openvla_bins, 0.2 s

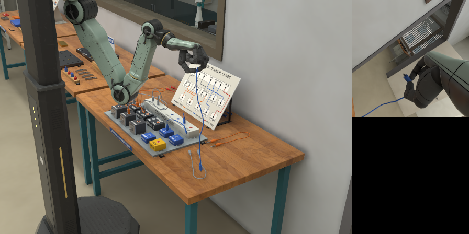R 89 -179 1740, 31 95 -2, 87 -29 -40, 0, tips 23 43 129, 25 67 131, 8 54 76, -14 52 67. Base. Camera 1078, 1 -90 -44

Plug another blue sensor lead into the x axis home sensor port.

130 118 123 132 138 123 1 127 125 130 127 131 130 128 128 128 128 128 128 128 128 128
